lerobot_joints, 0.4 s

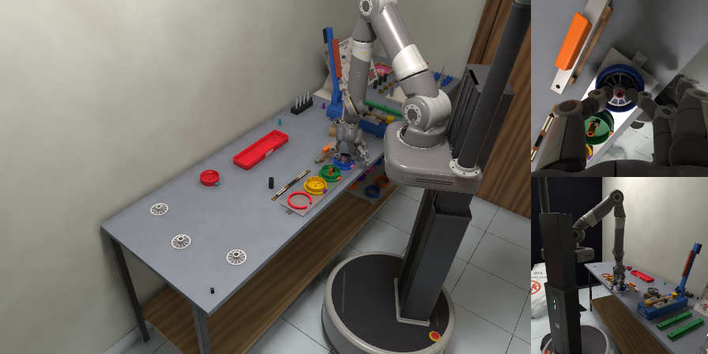R joints 48 42 1 139 31 -9 104, 285 -272 853, 3 -12 -99, -100 -3 -2, 19, tips 0 -23 176, 30 97 176, 0 20 178, -30 99 175. Torso joints 876. Base. Camera 355 1282 1949, 14 -77 -62, -98 -18 0
{"j1.pos": 48.4, "j2.pos": 42.2, "j3.pos": 0.7, "j4.pos": 138.7, "j5.pos": 31.4, "j6.pos": -9.5, "j7.pos": 104.0, "grip.pos": 12, "thumb_x.pos": 0.0, "thumb_y.pos": -22.5, "thumb_z.pos": 175.7, "index_x.pos": 30.3, "index_y.pos": 97.1, "index_z.pos": 175.6, "middle_x.pos": 0.0, "middle_y.pos": 19.8, "middle_z.pos": 177.9, "ring_x.pos": -30.3, "ring_y.pos": 99.2, "ring_z.pos": 175.0, "t1.pos": 875.8, "forward.pos": 0.0, "left.pos": 0.0, "turn_left.pos": 0.0}

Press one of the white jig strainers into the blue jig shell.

{"j1.pos": 48.6, "j2.pos": 42.4, "j3.pos": 0.8, "j4.pos": 138.6, "j5.pos": 31.4, "j6.pos": -9.7, "j7.pos": 104.0, "grip.pos": 19, "thumb_x.pos": 0.0, "thumb_y.pos": -27.8, "thumb_z.pos": 176.0, "index_x.pos": 30.3, "index_y.pos": 103.2, "index_z.pos": 172.7, "middle_x.pos": 0.0, "middle_y.pos": 25.1, "middle_z.pos": 178.0, "ring_x.pos": -30.3, "ring_y.pos": 102.6, "ring_z.pos": 173.1, "t1.pos": 875.8, "forward.pos": 0.0, "left.pos": 0.0, "turn_left.pos": 0.0}
